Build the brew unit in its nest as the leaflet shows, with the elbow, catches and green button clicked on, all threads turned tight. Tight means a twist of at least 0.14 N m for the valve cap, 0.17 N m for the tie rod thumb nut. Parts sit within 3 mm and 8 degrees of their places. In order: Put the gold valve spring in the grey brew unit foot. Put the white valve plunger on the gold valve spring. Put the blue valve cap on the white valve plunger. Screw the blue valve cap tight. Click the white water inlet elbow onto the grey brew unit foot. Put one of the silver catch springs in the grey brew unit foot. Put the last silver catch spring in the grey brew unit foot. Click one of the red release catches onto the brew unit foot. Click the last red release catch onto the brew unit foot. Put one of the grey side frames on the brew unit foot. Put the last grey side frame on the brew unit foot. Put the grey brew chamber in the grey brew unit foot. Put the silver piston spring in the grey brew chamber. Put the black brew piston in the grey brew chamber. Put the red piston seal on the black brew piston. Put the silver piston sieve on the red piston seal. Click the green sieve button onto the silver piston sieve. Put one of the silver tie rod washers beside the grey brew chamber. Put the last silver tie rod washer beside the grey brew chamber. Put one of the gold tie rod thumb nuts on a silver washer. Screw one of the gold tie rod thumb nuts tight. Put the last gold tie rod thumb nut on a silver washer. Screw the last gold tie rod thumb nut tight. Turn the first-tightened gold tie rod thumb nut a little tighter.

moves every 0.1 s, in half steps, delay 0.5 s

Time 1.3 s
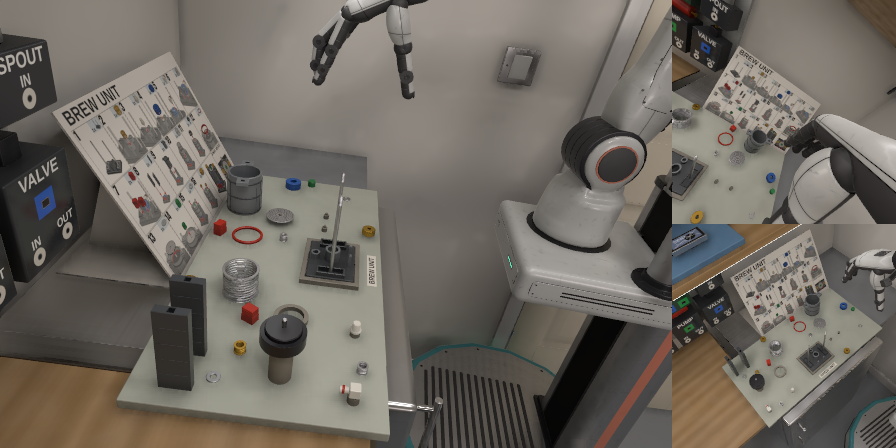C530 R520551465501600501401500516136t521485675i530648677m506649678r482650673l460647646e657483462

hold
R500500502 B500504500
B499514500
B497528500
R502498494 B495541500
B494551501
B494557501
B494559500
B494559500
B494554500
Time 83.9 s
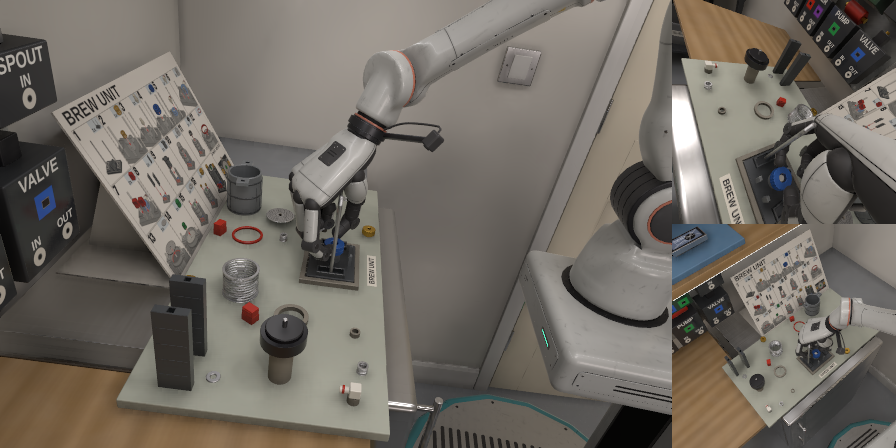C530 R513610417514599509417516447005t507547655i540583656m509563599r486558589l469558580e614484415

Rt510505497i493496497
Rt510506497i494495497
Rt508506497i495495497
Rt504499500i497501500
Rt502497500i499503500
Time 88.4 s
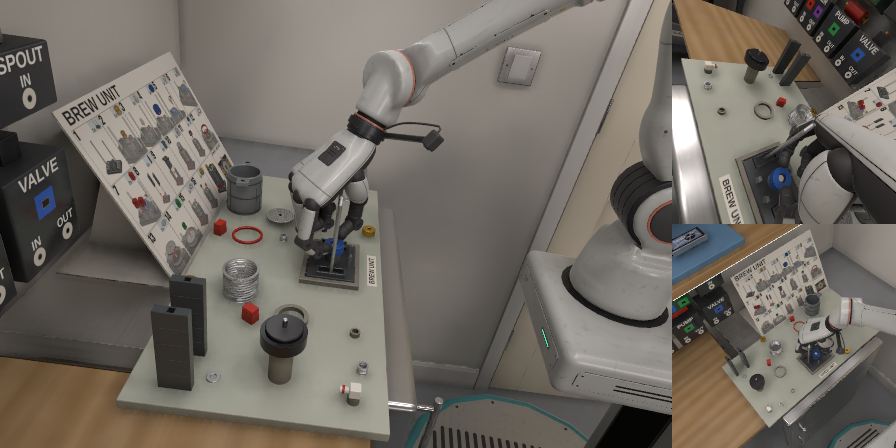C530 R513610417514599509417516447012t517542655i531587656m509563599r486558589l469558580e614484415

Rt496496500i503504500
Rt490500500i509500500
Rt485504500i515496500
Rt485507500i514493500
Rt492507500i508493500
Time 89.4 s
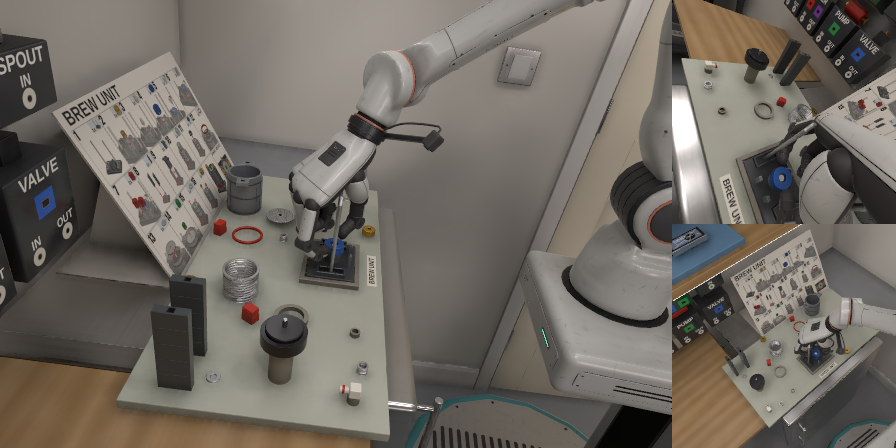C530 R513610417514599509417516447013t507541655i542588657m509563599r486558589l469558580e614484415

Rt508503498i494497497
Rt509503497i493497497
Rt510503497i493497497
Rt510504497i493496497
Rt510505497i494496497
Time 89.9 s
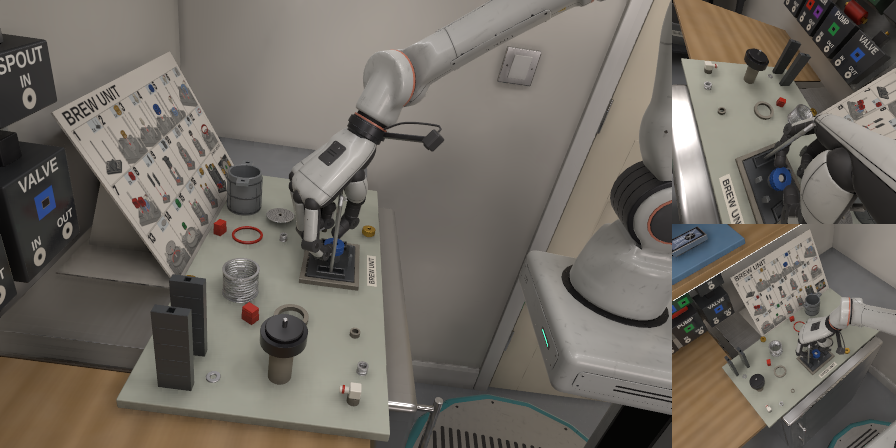C530 R513610417514599509417516447006t508546656i540583657m509563599r486558589l469558580e614484415

Rt508506498i495495498
Rt507506498
Rt503497499i498503500
Rt501495499i499506500
Rt499495499i501505500
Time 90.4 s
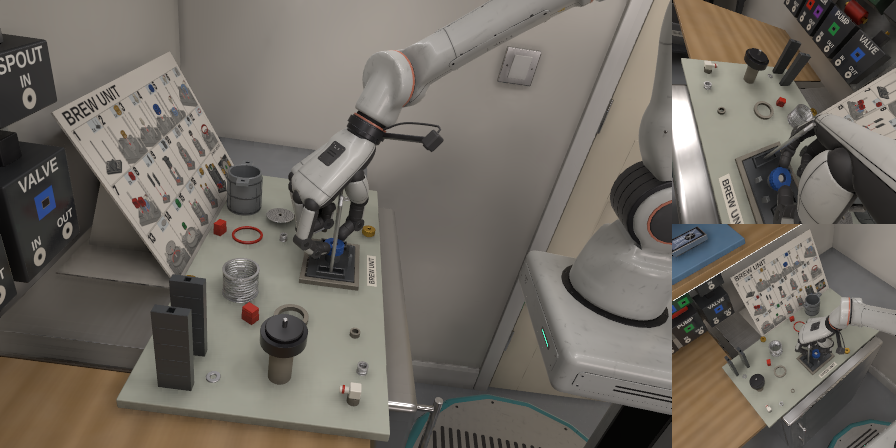C530 R513610417514599509417516447012t518542655i530587657m509563599r486558589l469558580e614484415

Rt493498500i507502500
Rt487503500i513497500
Rt484506500i515494500
Rt488507500i510493500
Rt496507500i503493499
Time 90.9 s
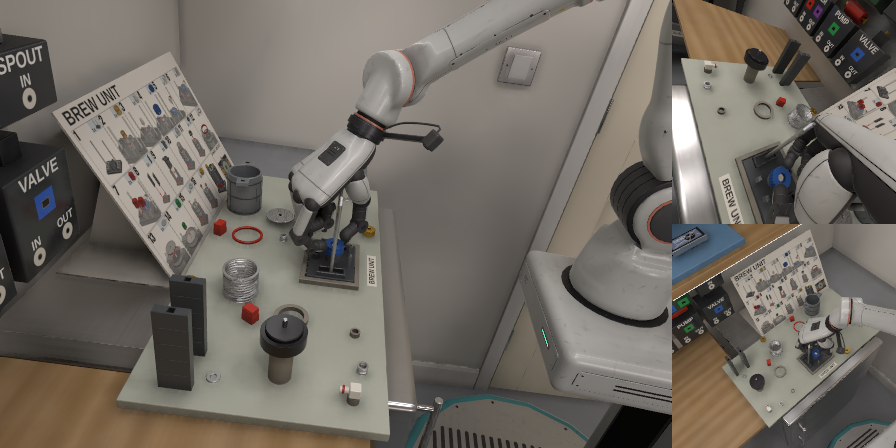C530 R513610417514599509417516447019t524538654i525592656m509563599r486558589l469558580e614484415

Rt503508499i497492498
Rt506509499i495492498
Rt506505499
Rt507504499i496496498
Rt508503498i495496497
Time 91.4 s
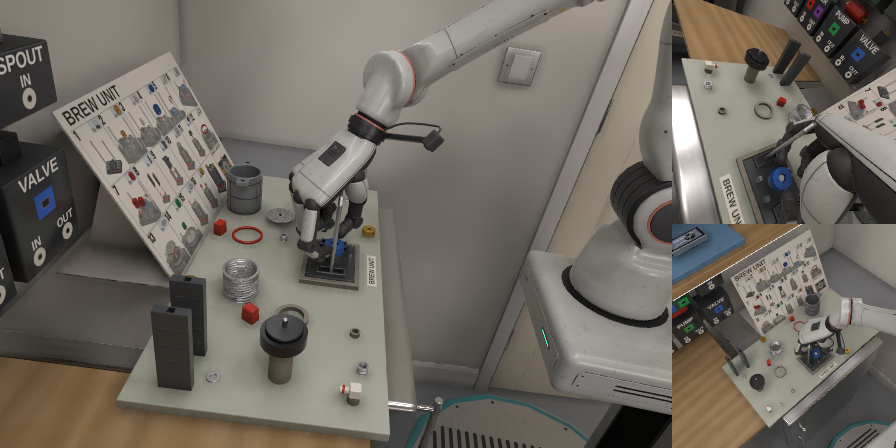C530 R513610417514599509417516447011t506543654i542586657m509563599r486558589l469558580e614484415

Rt509503498i494497497
Rt510503498i493497497
Rt510504497i492497497
Rt510505497i493496497
Rt509505497i494495497
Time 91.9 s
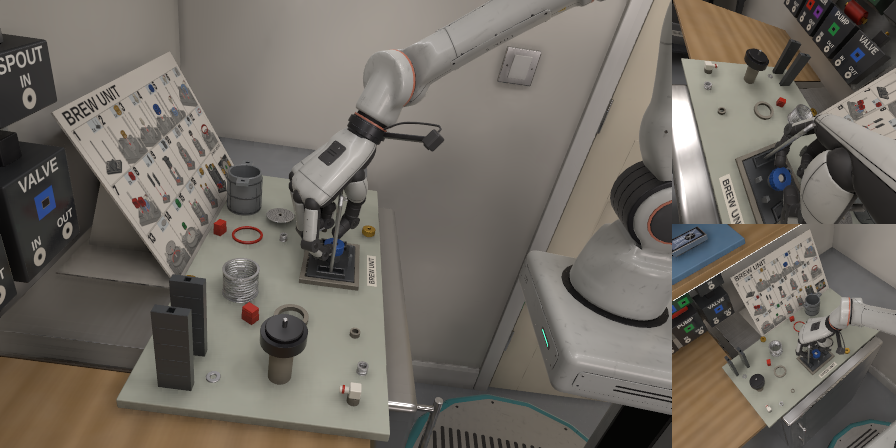C530 R513610417514599509417516447007t509545655i539583657m509563599r486558589l469558580e614484415

Rt507506498
Rt503498500i497501500
Rt502496500i499505500
Rt501495499
Rt496496500i505504500
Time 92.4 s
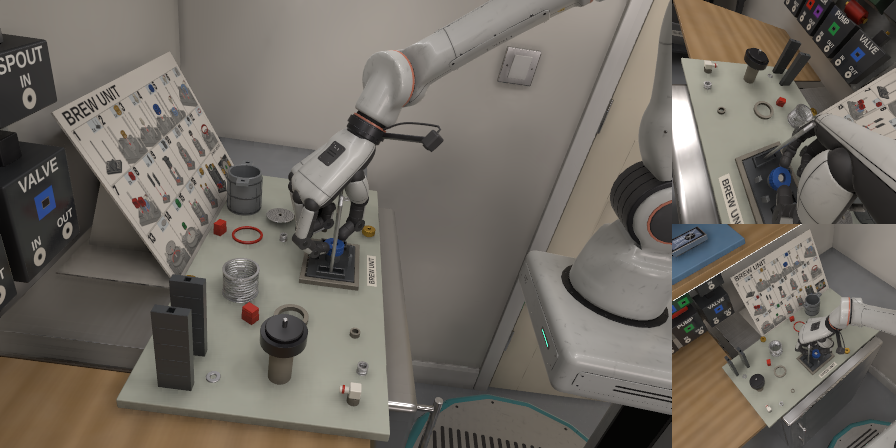C530 R513610417514599509417516447013t520542655i529588657m509563599r486558589l469558580e614484415

Rt489500500i511499500
Rt484505500i515495500
Rt486507500i513493500
Rt493507499i506493499
Rt500508499i499493498
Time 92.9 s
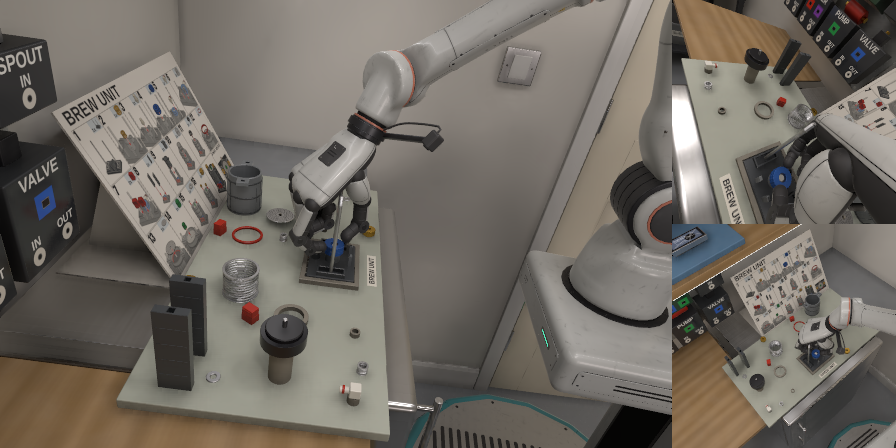C530 R513610417514599509417516447020t524537655i525592656m509563599r486558589l469558580e614484415

Rt505509499i495492498
Rt506506499i495494498
Rt506504499
Rt507504499i495496498
Rt508503498i494497498
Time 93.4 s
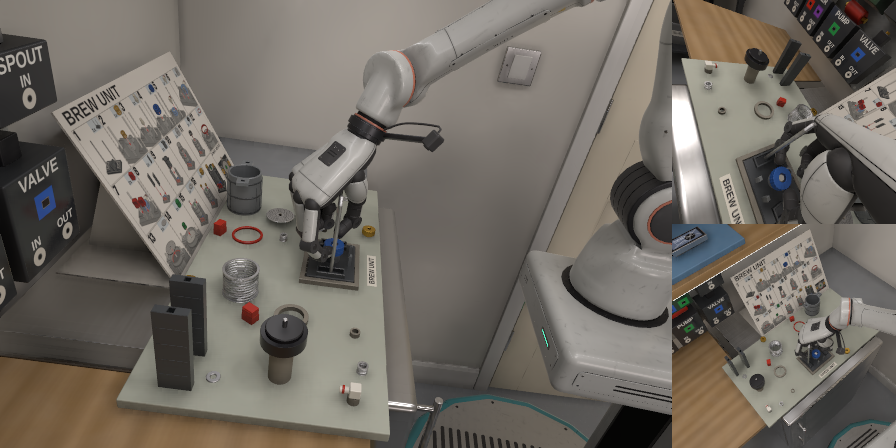C530 R513610417514599509417516447009t506544655i542585656m509563599r486558589l469558580e614484415

Rt509503498i493497498
Rt510504497i493497497
Rt510505497i493496497
Rt510505497i494496498
Rt508506497i495495498
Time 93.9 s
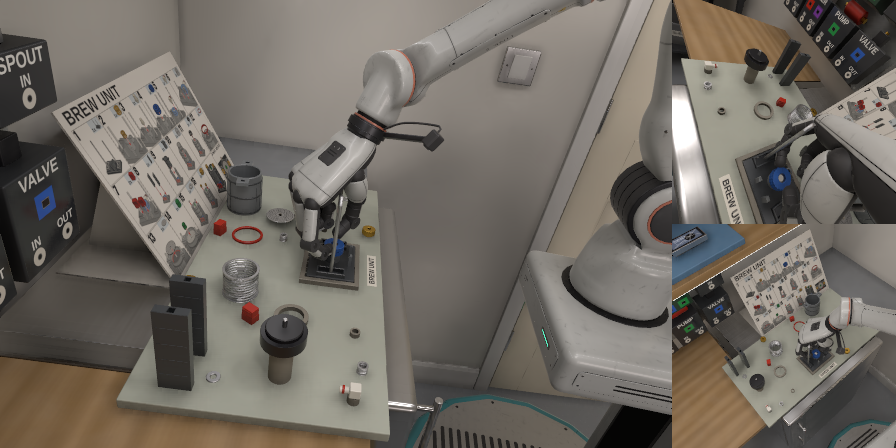C530 R513610417514599509417516447008t510545656i538584657m509563599r486558589l469558580e614484415

Rt504499499i497501500
Rt502497499i499503500
Rt501495499i500506500
Rt497496500i502504500
Rt491499500i508501500
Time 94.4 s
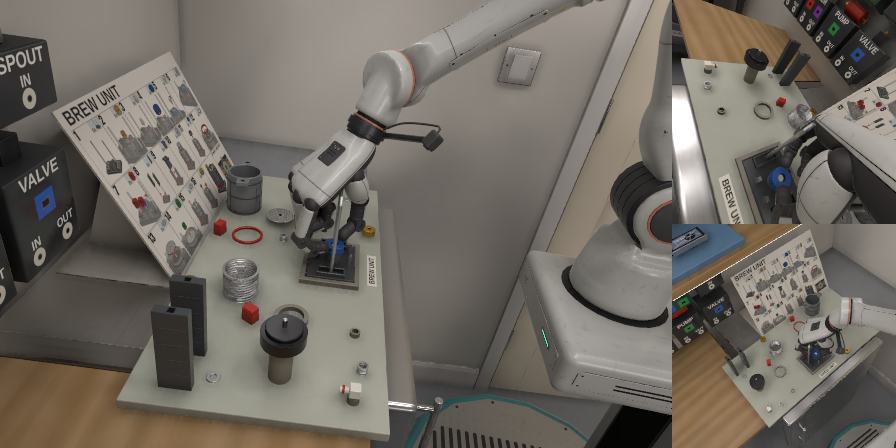C530 R513610417514599509417516447013t521541656i527588656m509563599r486558589l469558580e614484415

Rt485503500i513496500
Rt485506500i515494500
Rt490507500i509493500
Rt498508500i502493499
Rt504509499i496492498
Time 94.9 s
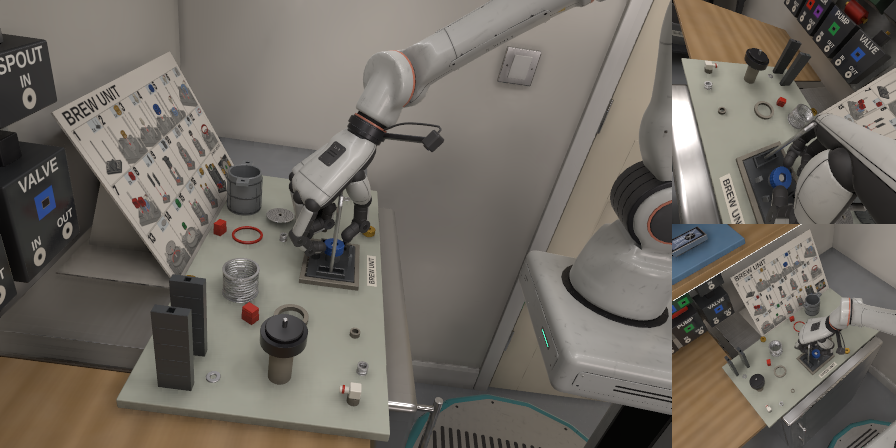C530 R514610417514599509417516447020t522537655i527593656m509563599r486558589l469558580e614484415

Rt506508499i495492498
Rt506504499i496495498
Rt507503499i496496498
Rt508503498i494497497
Rt509503498i494497498
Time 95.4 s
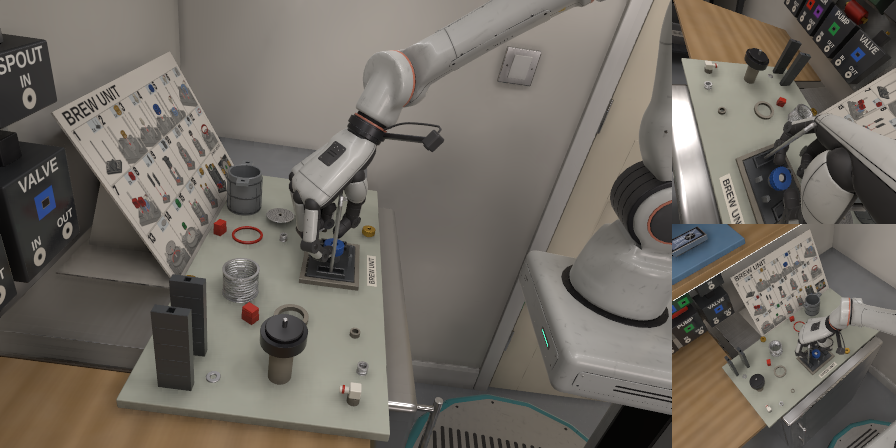C530 R513610417514599509417516447007t506545655i542584656m509563599r486558589l469558580e614484415

Rt510503497i493497497
Rt510504497i493496497
Rt510505497i493496497
Rt509506497i494495498
Rt507506497
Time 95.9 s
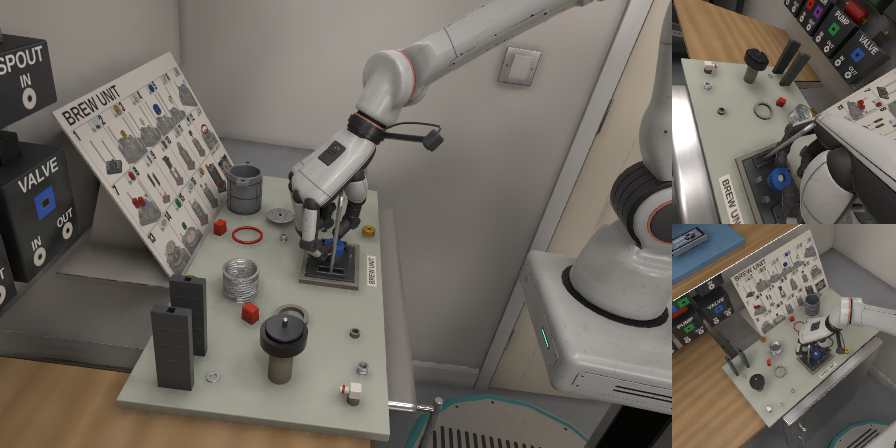C530 R513610417514599509417516447008t511544656i537585657m509563599r486558589l469558580e614484415

Rt503498499i498502500
Rt500495499i499505500
Ri501506500
Rt494497500i506503500
Rt488502500i512498500
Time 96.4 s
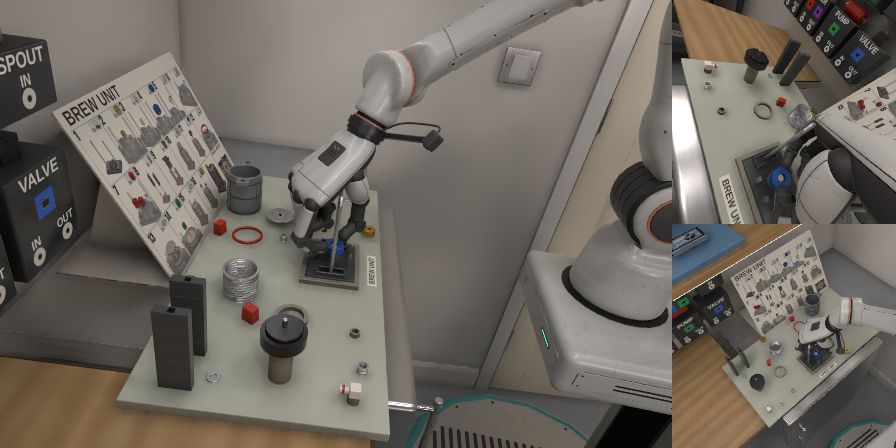C530 R513610417514599509417516447014t523541656i526588656m509563599r486558589l469558580e614484415

Rt484505500i515494500
Rt487507500i511493500
Rt494507500i504493500
Rt502508499i498493498
Rt505509499i495492498
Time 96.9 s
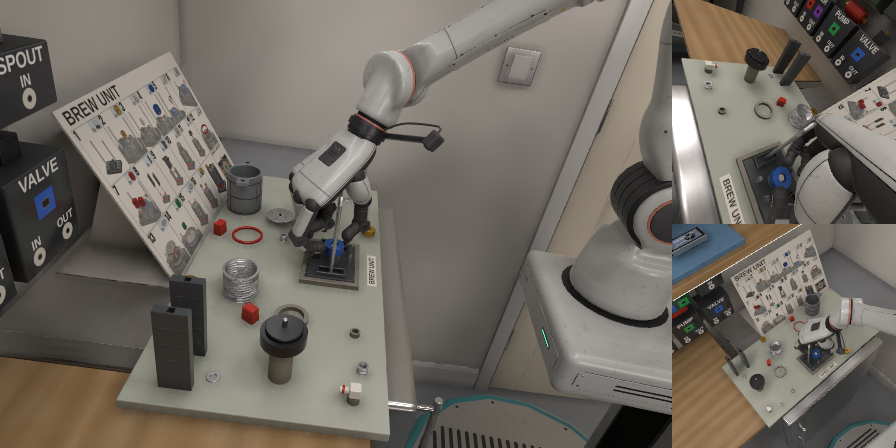C530 R514610417514599509417516447020t521536655i529593656m509563599r486558589l469558580e614484415

Rt507506499
Rt506504499i496496498
Rt507503498i495496497
Rt508503498i494497497
Rt509503498i493497498
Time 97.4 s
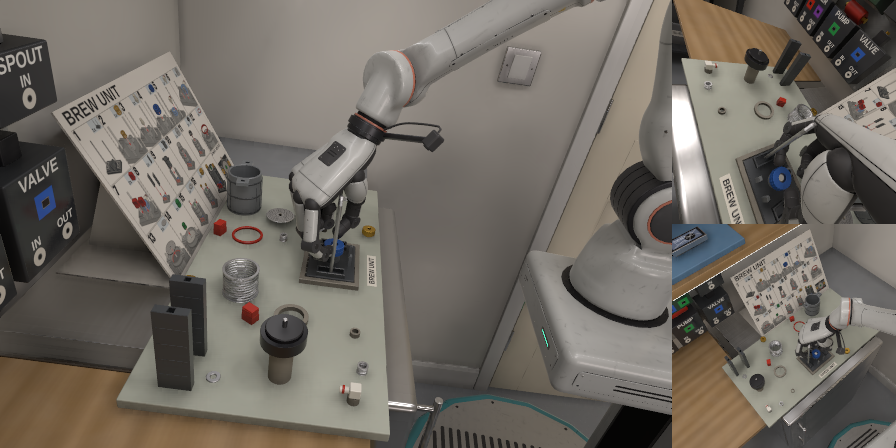C530 R513610417514599509417516447005t508547654i541583656m509563599r486558589l469558580e614484415

Rt510504497i493497497
Rt510504497i493496497
Rt510505497i494496498
Rt508506497i495495498
Rt504499499i497501500
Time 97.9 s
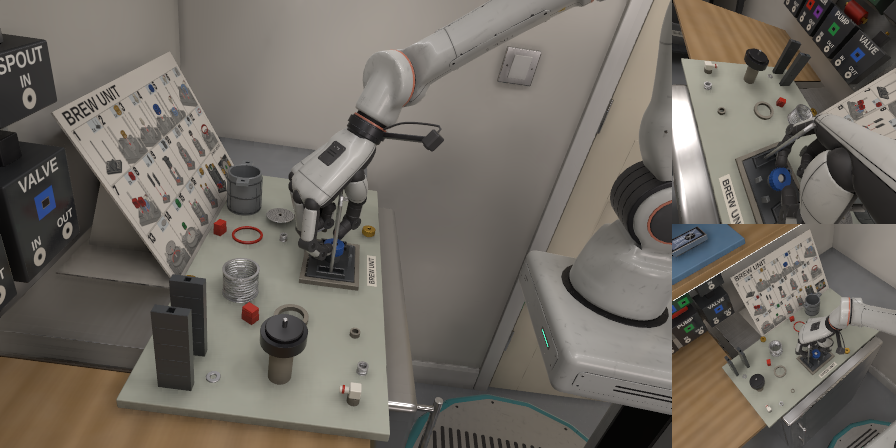C530 R513610417514599509417516447009t512544656i536585657m509563599r486558589l469558580e614484415

Rt502496499i499504500
Rt501495499i500506500
Rt496496500i503504500
Rt490500500i510500500
Rt485504500i515496500
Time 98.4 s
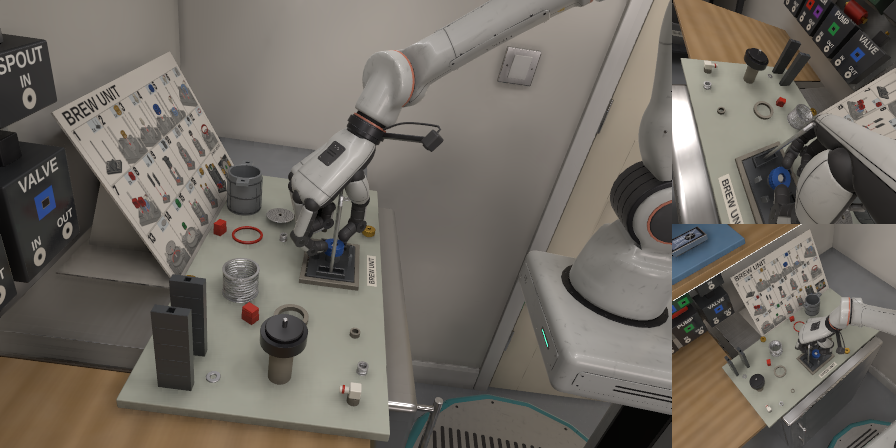C530 R513610417514599509417516447014t523541656i525588656m509563599r486558589l469558580e614484415

Rt485507500i514493500
Rt491507500i507493500
Rt499508499i500493499
Rt505509499i496492498
Rt506508499i495492498
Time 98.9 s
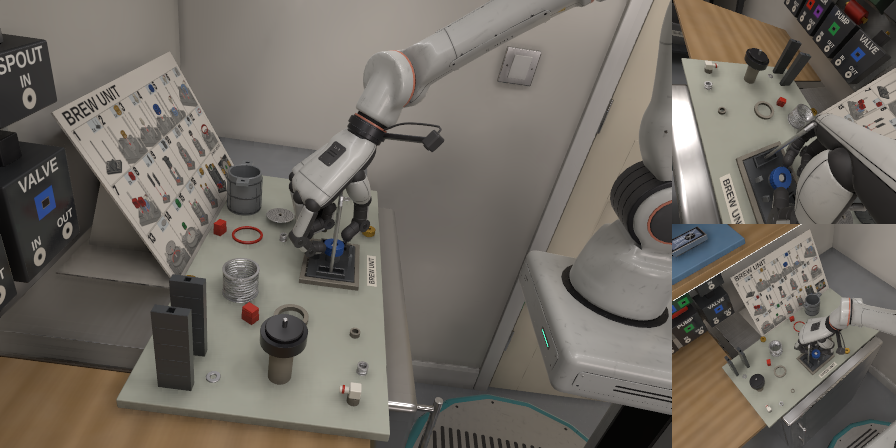C530 R513610417514599509417516447020t517537655i532592656m509563599r486558589l469558580e614484415

Rt505504500i496495499
Rt506504499
Ri496496497
Rt507504498i496496497
Rt507504498i495496497
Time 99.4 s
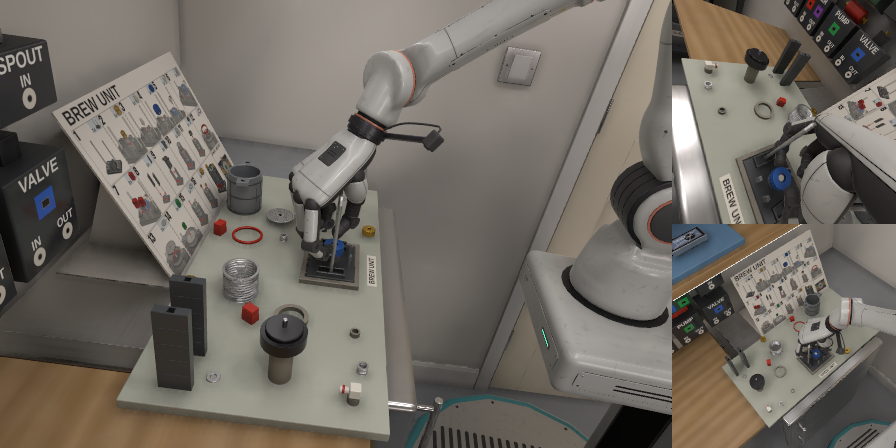C530 R513610417514599509417516447005t508547655i541583656m509563599r486558589l469558580e614484415

Rt507504498i495496497
Rt507504497
Ri496495497
hold
Rt499498499i500502500
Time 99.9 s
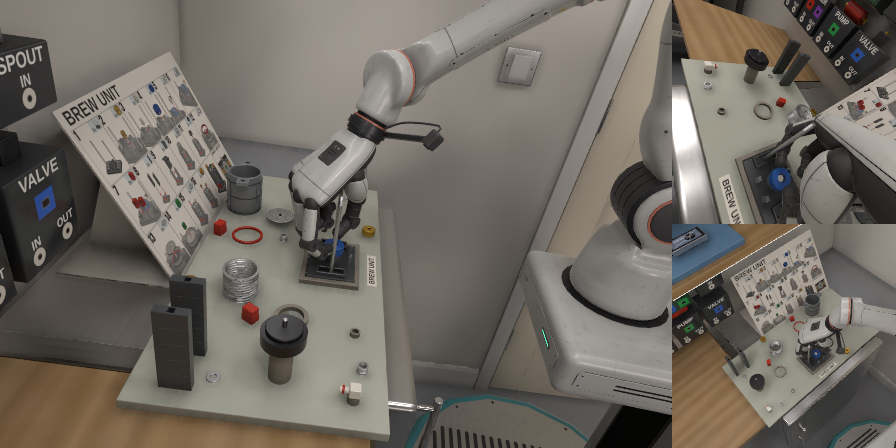C530 R513610417514599509417516447007t510545656i538584657m509563599r486558589l469558580e614484415

Rt497496499i502505500
Ri503504500
Rt496498500i505502500
Rt495502500i506498500
Rt493504500i506496500
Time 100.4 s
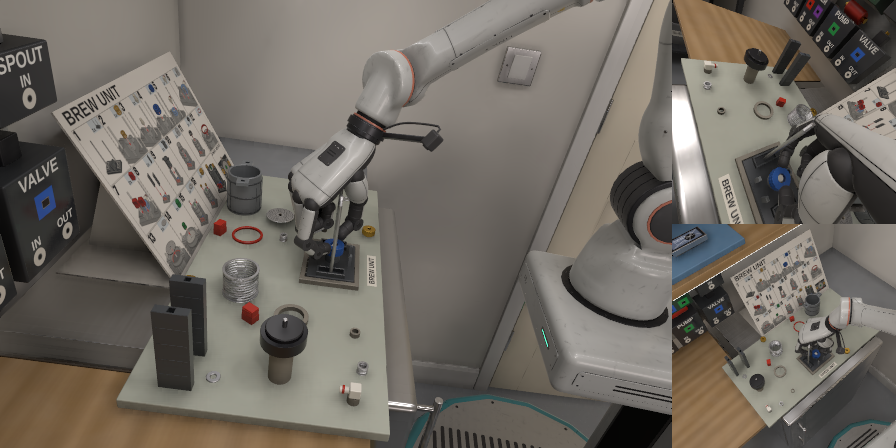C530 R513610417514599509417516447011t515542655i533586657m509563599r486558589l469558580e614484415

Rt495505500i503496500
Rt500505500i500495499
Rt504507499i496493498
Rt506508499i495492498
Rt506505499
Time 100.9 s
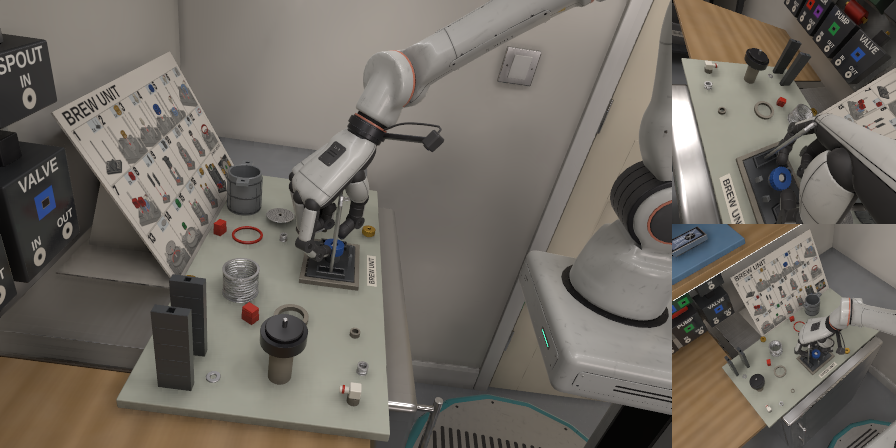C530 R513610417514599509417516447015t509540655i540589656m509563599r486558589l469558580e614484415

hold
hold
hold
hold
Ri496496498
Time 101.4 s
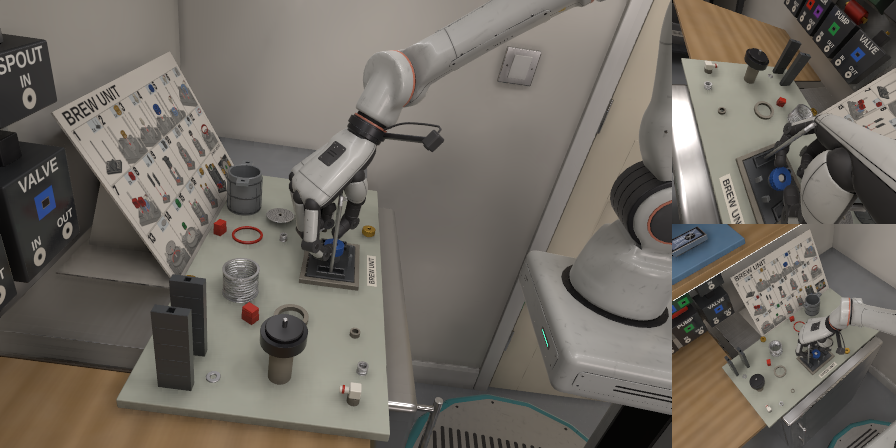C530 R513610417514599509417516447005t508547655i540583656m509563599r486558589l469558580e614484415

hold
hold
Rt505505498
Rt503505498i498495498
Rt500501499i501499499
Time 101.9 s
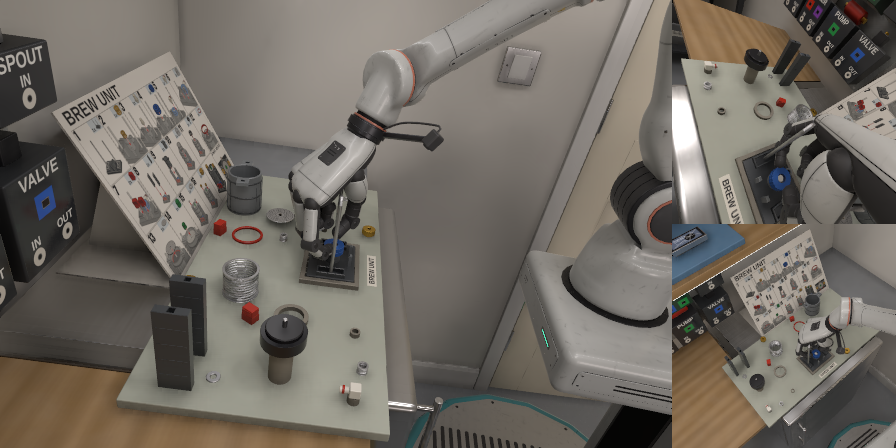C530 R513610417514599509417516447006t509546655i540583657m509563599r486558589l469558580e614484415

Rt497498499i503503499
Rt497496500i502504500
Rt502494500i498506500
Rt509493500i491506500
Rt515494500i487506500
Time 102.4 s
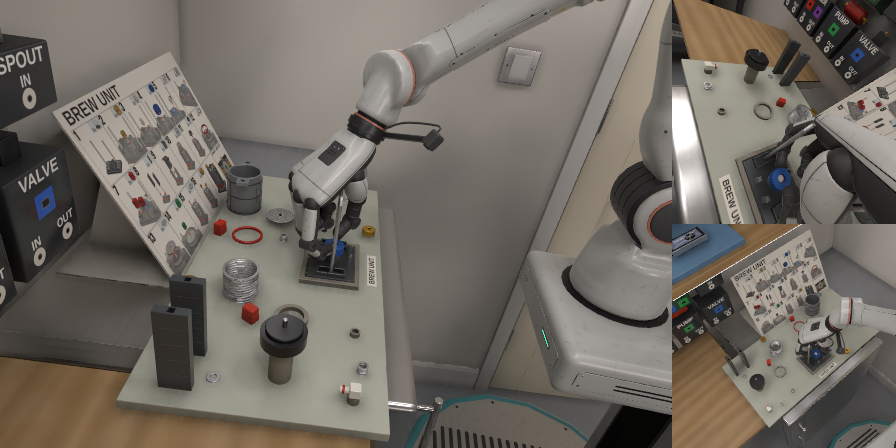C530 R513610417514599509417516447007t509545655i539583657m509563599r486558589l469558580e614484415

Rt501500500i499500500
Rt498502500i502500500m500500502r500500501l500499501
Rt503501500i497503501m500499506r500500503l501498504
Rt509499499i491505500m500499506l501498504
Rt508499500r499500503l501499503
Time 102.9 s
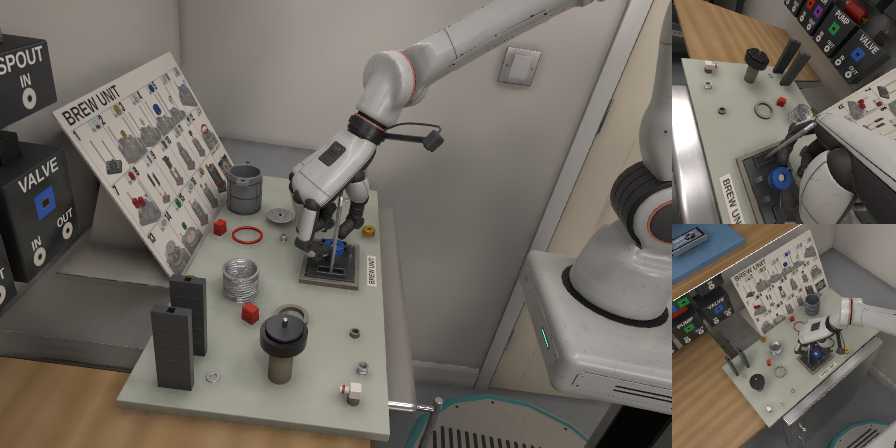C530 R513610417514599509417516447019t516537655i532592656m509563599r486558589l469558580e614484415

Rr500499502
R502500500i498500500r500499502l500500501
hold
R502502498
hold
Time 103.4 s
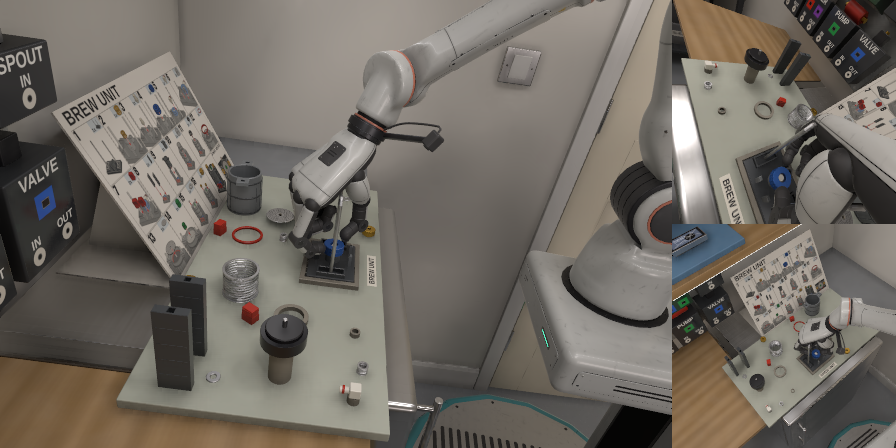C530 R513610417514599509417516447020t523538654i526596656m509562605r486558592l470556584e614484415

hold
hold
hold
Rt501503500i501497500
Rt501505500i501495500
hold
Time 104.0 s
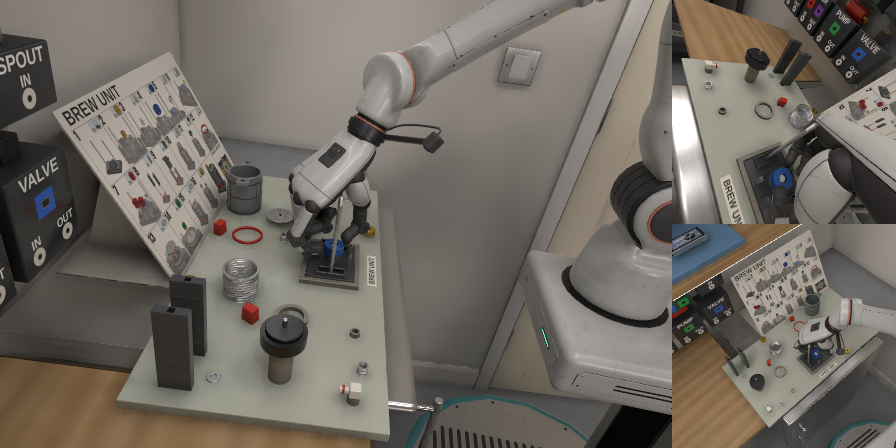C530 R513611417514599509417516447020t524538655i524596656m509562605r486557594l470556585e613484415

Rt500499500i500495500
Ri500495500
Ri500495500
Ri501495500
Rt500502499i500499499
Rt500505498i500497498m500500497r500500497l501500498
Rt501506498i501496497m500500495r500500496l501501496
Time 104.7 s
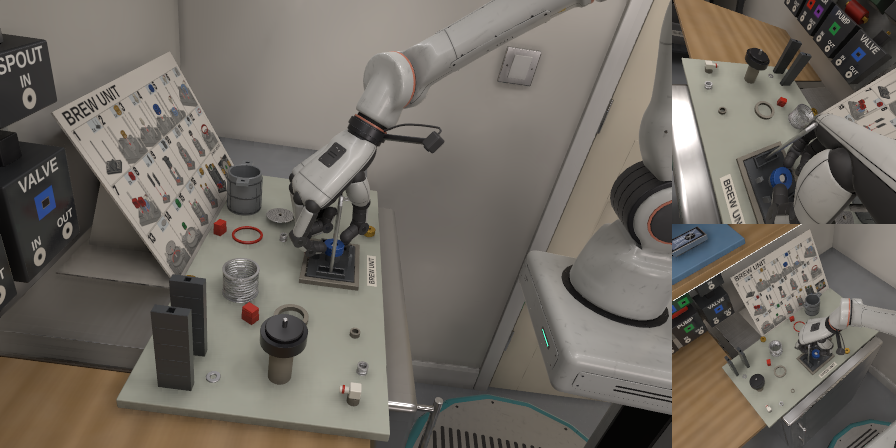C530 R513611417514599509417516447015t524539655i525589657m509562605r486557594l470556585e613484415

Rr500500496
Rt501507498i501494498m500500495r500500496l501501496
Rm500500496r500500496l501501497
Rm500500496r500500496l501501497
R502500500m500500496r500501496l500501497
Rm500500496r500501496l500500497
Rm500500496r499501496l500501497
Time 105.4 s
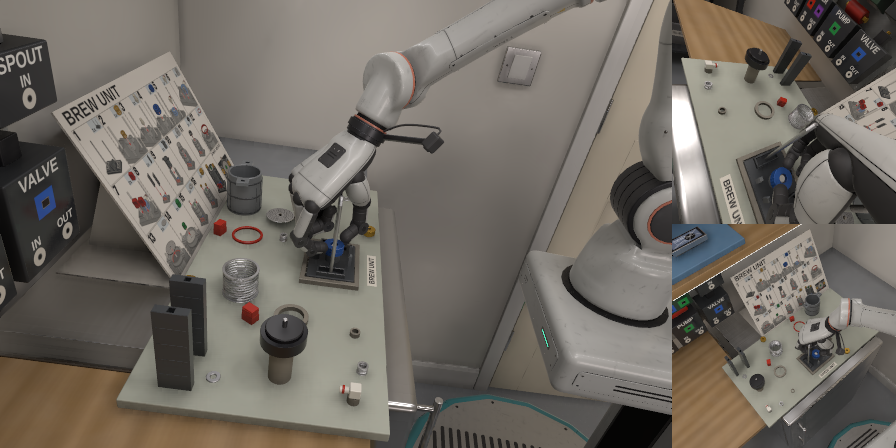C530 R513611417514599509417516447014t524540655i525588656m509562600r486557590l470557581e613484415

Rm500501496r499501497l500501497
hold
Rm500502498r500502498l500501498
hold
hold
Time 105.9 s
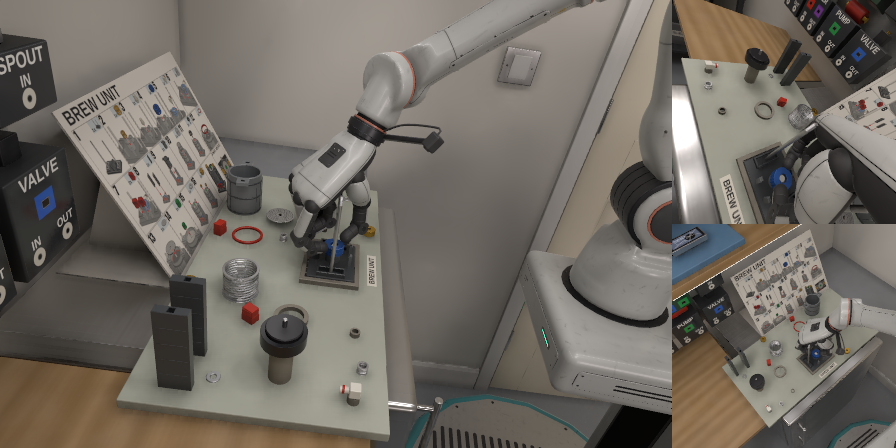C530 R513611417514599509417516447014t524540655i525588657m509562593r486558583l470558576e613484415

Rr499502499
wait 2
Rt501505498i501495498m500500501r500499501l500500501
Rt500498500i500502500m500500503r500499502l500499502
Rt500496500i501505500m500499504r500499503l501499503
Rt495496500i505504500m500499504r500499503l501499503
Rt489499500i511501500m500500503r500499503
Rt484504500i514495500m500500503r500500503l501500502
Rt486506500i512494500r500500502l501500502
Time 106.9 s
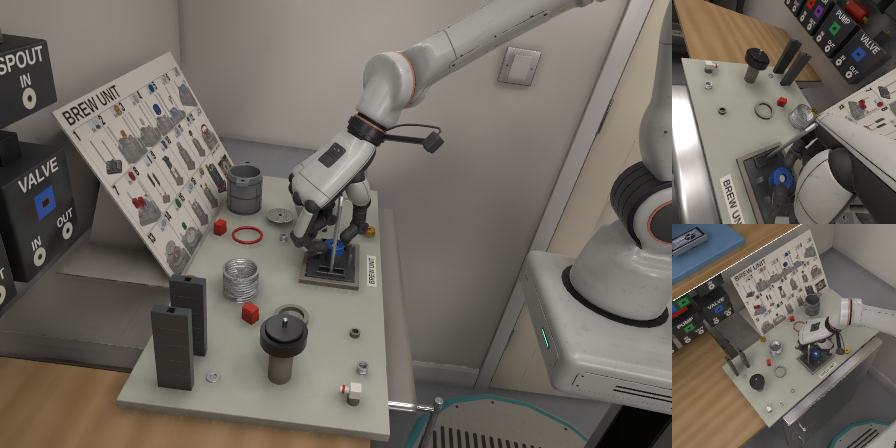C530 R513611417514599509417516447015t524540655i525588657m509564590r486560580l468560573e613484415

Rt493507500i506493500m500500502r500500502
Rt500508500i499493499
Rt505509499i495492498m500500501r500500501l500500501
Rt506506499i495493498m500500501r500500501
Rt506505499i496496498
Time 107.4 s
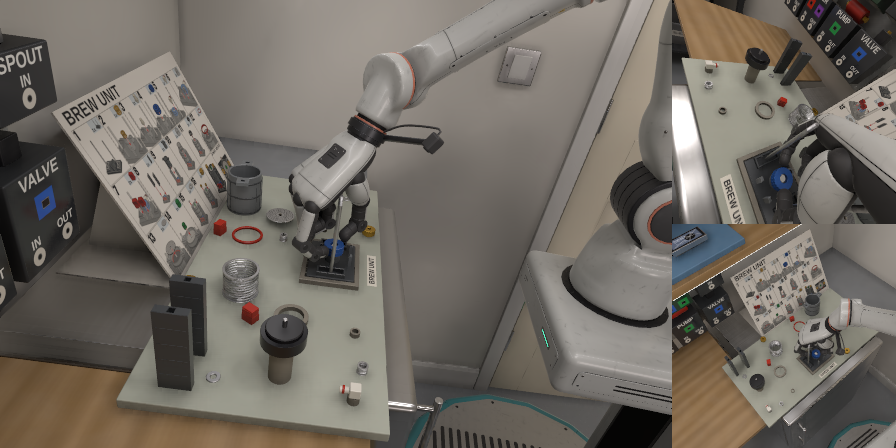C530 R514611417514599509417516447016t510539655i539589657m509564596r486559585l469558577e613484415

Rt508504498m500500501l501500501
R502500500498502500500t509503498i495497497r500500501
Rt510503497i494497497m500500501
R502500500500500500500t511504497i493497497
Rt511504497i493496497
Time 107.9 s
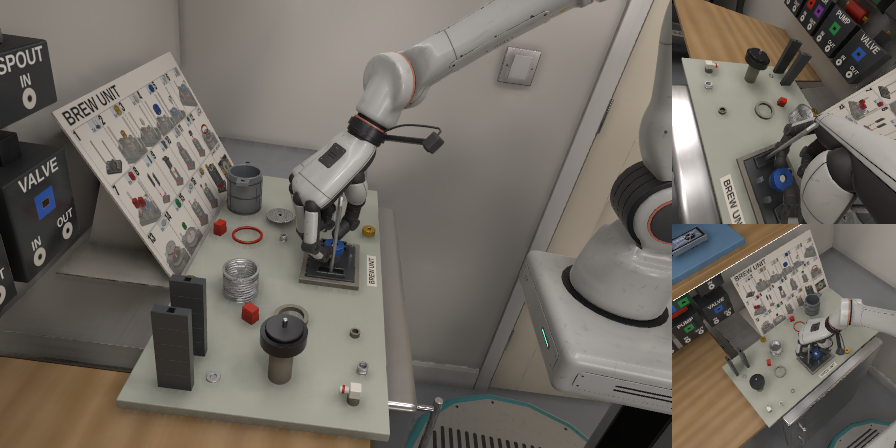C530 R513611417514599509417516447006t507546655i539582657m509564598r486559587l469558579e613484415

Rt510505498i493496498
Rt509506498i495495498
Rt504500500i496501500
R504500500t502498500i498503500
Rt501496500i499505500
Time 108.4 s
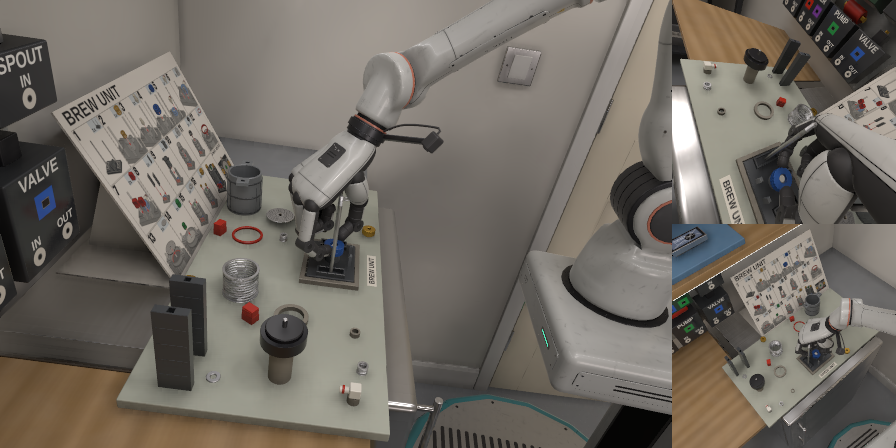C530 R513611417514599508417516447012t516541655i533586657m509564599r486559588l469558579e613484415

Rt499497500i503504500
Rt492499500i509501500
Rt486503500i514497500
Rt484506500i514494500
Rt490507499i508493499
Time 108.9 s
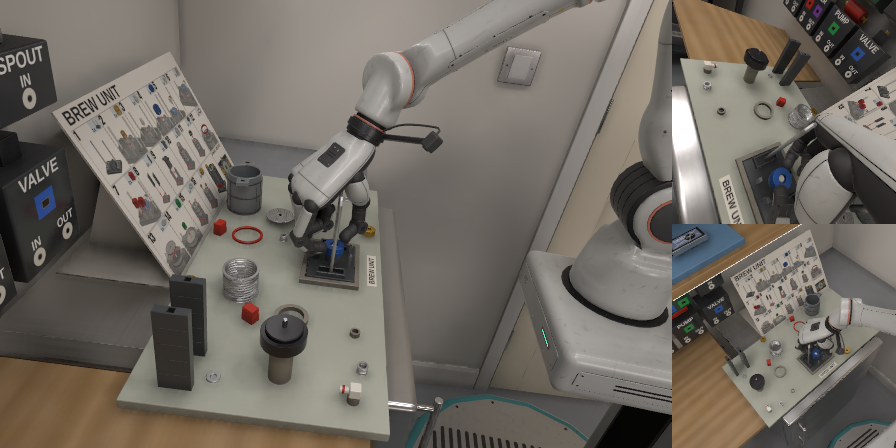C530 R513611417514599508417516447017t523539655i525589657m509564599r486559588l469558579e613484415

Rt498507499i502493499
Rt504508499i496492498
Rt506508499i495492498
Rt506505499i496495498
Rt507504499i496496498
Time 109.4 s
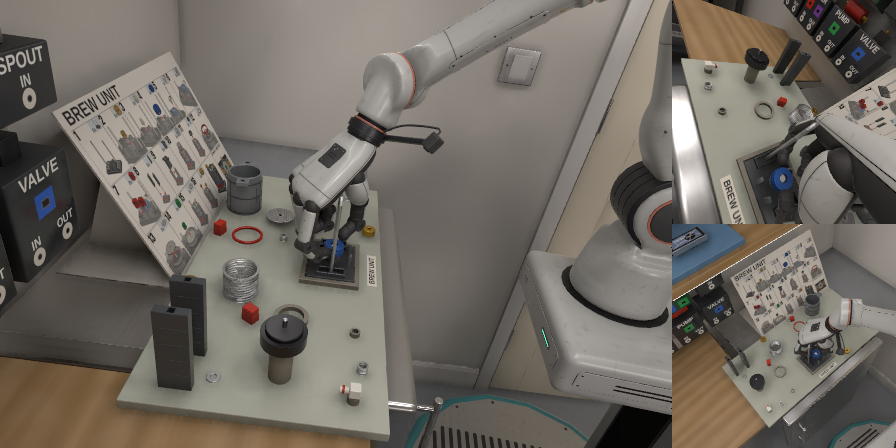C530 R513611417514599508417516447014t508540655i541588657m509564599r486559588l469558579e613484415

Rt508504498i495497497
Rt509504498i493497497
Rt510504497i493497497
Rt511504497i493496497
Rt510505497i493496497
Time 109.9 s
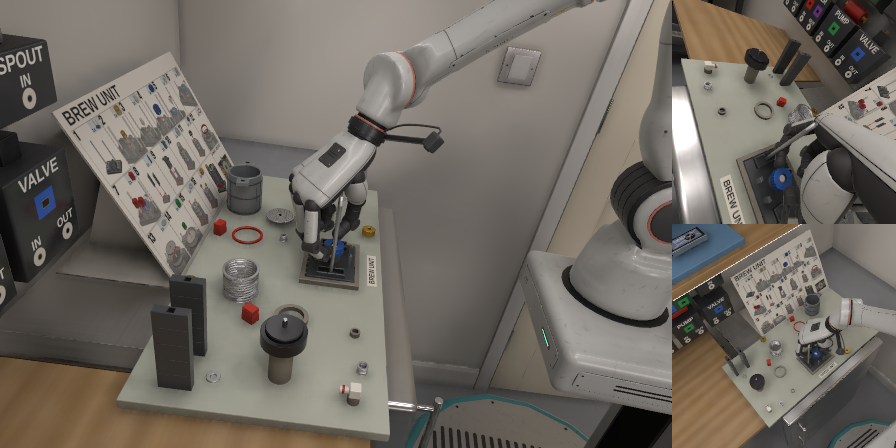C530 R513611417514599508416516447006t508545655i540582657m509564599r486559588l469558579e613484415

Rt509506497i494495497
Rt507506498
Rt503498500i498502500
Rt502496500i500505500
Rt500496499i501505500
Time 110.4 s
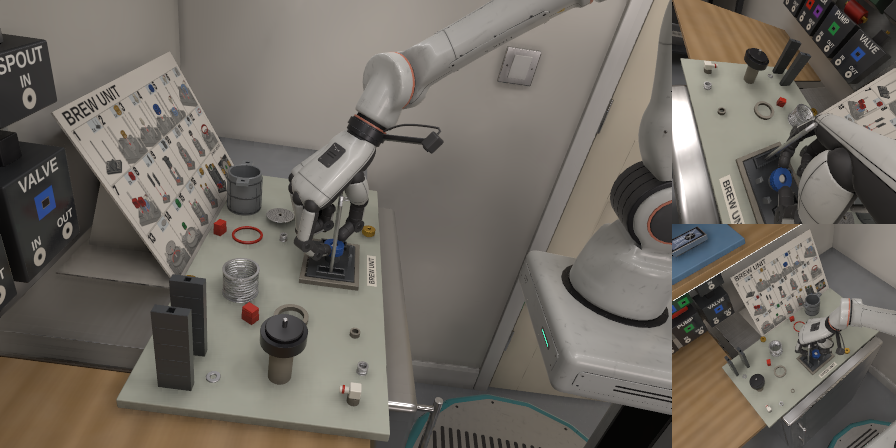C530 R513611417514599508417516447013t518541655i531586657m509564599r486559588l469558579e613484415

Rt494497500i506503500
Rt488501500i512498500
Rt484505500i515495500
Rt487507500i511493500
Rt494507500i504493500
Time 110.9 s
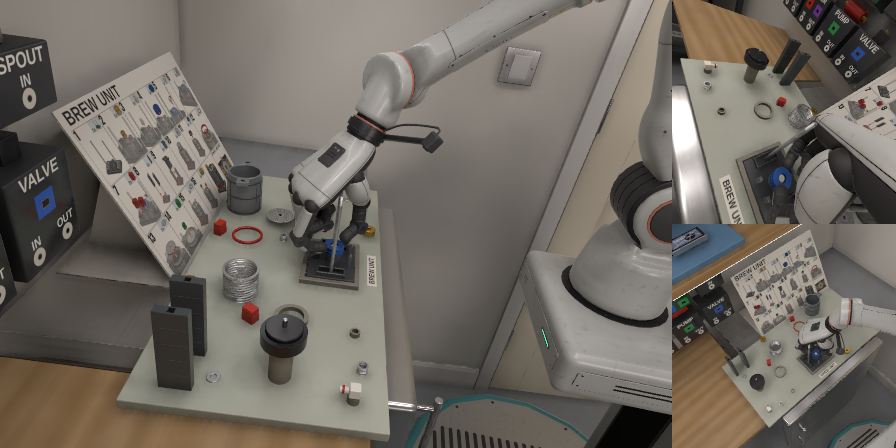C530 R514611417514599508417516447018t524538655i525590657m509564599r486559588l469558579e613484415

Rt502508499i498492498
Rt506509499i495492498
Rt507506499
Ri496496498
Rt508504498i495496497
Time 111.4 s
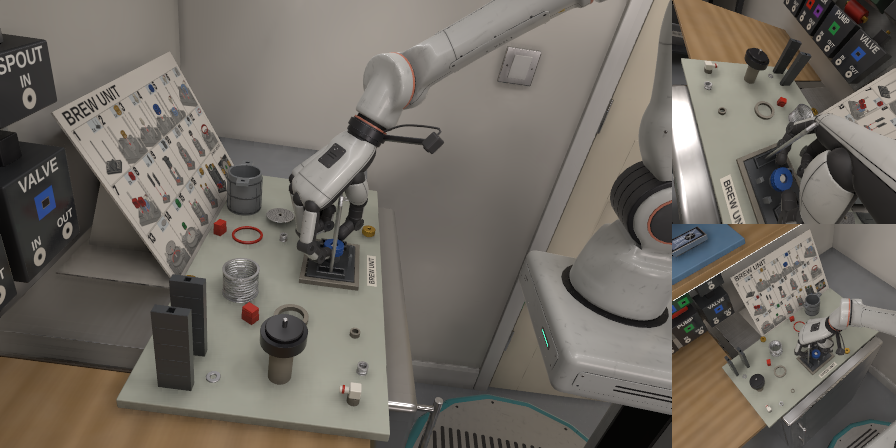C530 R513611417514599508417516447012t506542655i542586657m509564599r486559588l469558579e613484415

Rt509504498i494497497
Rt510503497i493497497
Rt510504497i492496497
Rt510505497i492496497
Rt509506497i494495497
